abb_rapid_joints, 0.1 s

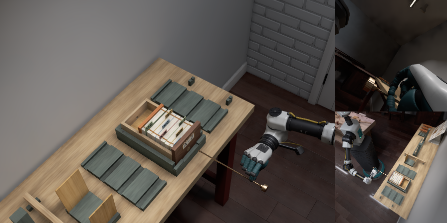R joints -3 52 72 147 -88 -102, 337 -322 921, 22 79 -57, 21 54 82, 0, tips 18 38 106, 21 51 108, 6 45 63, -10 43 56, -22 42 51. Torso joints 416. Base. Camera 305 369 2123, 26 -58 -78, -94 -34 -6
MoveAbsJ [-3.1,51.8,71.6,146.5,-88.1,-102.0], vmax, fine, tool0;
g_MoveTo 0.0;
Set_thumb [18.3,38.3,106.2];
Set_index [20.7,51.2,107.9];
Set_middle [6.3,45.3,63.2];
Set_ring [-10.1,43.3,56.1];
Set_little [-22.4,42.3,51.0];
Set_torso [416.1];
Set_base [0.0,0.0,0.0];

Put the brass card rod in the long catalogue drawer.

MoveAbsJ [-2.1,49.7,73.1,144.3,-85.8,-100.5], vmax, fine, tool0;
Set_thumb [19.7,48.1,100.2];
Set_index [20.8,42.2,101.8];
Set_ring [-10.3,42.6,56.5];
Set_little [-22.1,42.3,50.9];
Set_base [0.1,-0.2,0.0];
